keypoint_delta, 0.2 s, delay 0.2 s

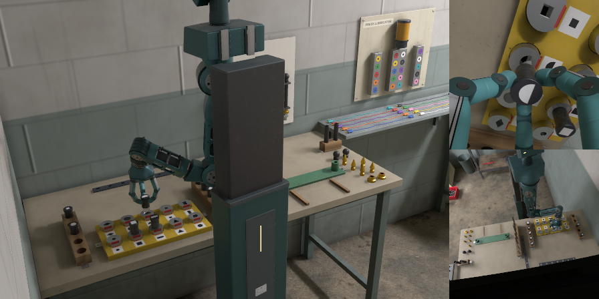R -327 890 1525, 0 100 -1, 29 -1 -96, 23, tips 0 -18 152, 19 11 152, -16 9 151. Base. Camera 990, -1 42 91, 100 3 0

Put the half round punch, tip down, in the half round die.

R501501500505500489496500517t500526485i470480479m528484480
